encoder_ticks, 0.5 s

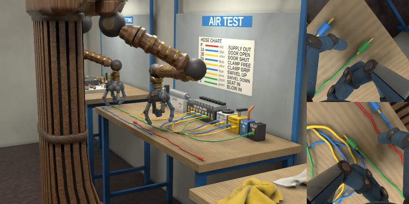R joints 38 64 -115 124 55 -96 1, 426 -87 58, 1 -17 -99, -5 98 -17, 0, tips 0 35 114, 65 0 179, 0 -8 138, -64 0 179. L joints 98 76 -121 115 53 -74 -58, 414 590 30, -1 17 -98, -5 98 17, 0, tips 0 -35 116, 42 0 175, 0 6 141, -42 0 175. Torso joints 464. Base. Camera -643 -2087 628, 45 87 -20, 89 -46 0
2477,2776,736,3464,2669,957,2062,0,0,35,114,65,0,179,0,-8,138,-64,0,179,3164,2915,670,3355,2656,1206,1383,0,0,-35,116,42,0,175,0,6,141,-42,0,175,464,0,0,2048

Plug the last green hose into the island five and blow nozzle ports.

2477,2776,736,3464,2669,957,2062,0,0,34,122,65,0,179,0,-16,128,-65,0,179,3161,2897,654,3327,2638,1224,1376,0,0,-34,120,22,0,167,0,12,131,-22,0,167,464,0,0,2048
